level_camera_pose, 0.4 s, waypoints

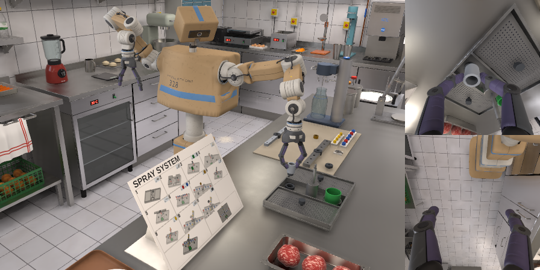R -359 486 1727, 0 100 0, 82 0 -57, 126, tips 0 -74 146, 0 74 147. L 366 671 1246, 2 99 -14, 99 1 17, 24, tips 0 20 145, 0 -21 146. Base. Camera 774, 0 40 92, 100 -1 0
R410621682500600500582500443126t500500500i500500500 L591668562502599486599501517024t500500500i500500500 B500500500

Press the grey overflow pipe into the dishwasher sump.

L592668562502599485599501517009t500474487i500538479 B527511499
